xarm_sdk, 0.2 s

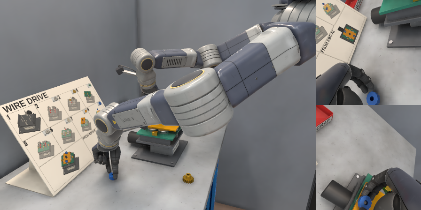R 545 -3 139, 0 22 -97, -1 -97 -22, 19, tips 15 30 124, 24 64 125, 6 65 126, -10 40 61, -21 40 55. L 568 227 28, -9 9 -99, -71 70 13, 32, tips 15 -23 125, 24 -69 125, 6 -70 125, -10 -40 62, -21 -39 57. Base. Camera 194 794 486, 34 -88 -33, -93 -36 0
right.set_servo_cartesian([545.1, -3.1, 138.8, -167.1, 0.2, -0.4])
right.set_gripper_position(172)
right.move_thumb(15.4, 29.8, 124.3)
right.move_index(23.9, 63.8, 125.2)
right.move_middle(6.3, 64.5, 125.6)
right.move_ring(-9.5, 39.9, 61.1)
right.move_little(-20.6, 40.1, 54.9)
left.set_servo_cartesian([568.5, 227.3, 27.6, 172.5, 0.1, -134.6])
left.set_gripper_position(284)
left.move_thumb(14.9, -22.7, 124.6)
left.move_index(23.6, -69.5, 125.0)
left.move_middle(6.2, -70.1, 125.2)
left.move_ring(-9.7, -40.3, 61.6)
left.move_little(-21.3, -39.4, 56.7)
base.move(0.0, 0.0, 0.0)

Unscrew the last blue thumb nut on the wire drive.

right.set_servo_cartesian([546.3, -3.3, 139.1, -166.7, 0.0, 27.1])
right.set_gripper_position(42)
right.move_thumb(17.9, 53.0, 115.9)
right.move_index(22.1, 52.3, 121.4)
right.move_middle(6.0, 52.9, 120.8)
right.move_ring(-9.5, 39.9, 58.1)
right.move_little(-20.6, 40.1, 52.9)
left.set_servo_cartesian([566.0, 228.1, 56.7, 172.4, 0.1, -134.6])
left.set_gripper_position(290)
left.move_thumb(15.0, -22.3, 124.6)
left.move_middle(6.5, -70.1, 125.0)
left.move_ring(-9.7, -40.2, 64.8)
left.move_little(-21.3, -39.4, 58.7)
base.move(0.1, -0.1, 0.0)
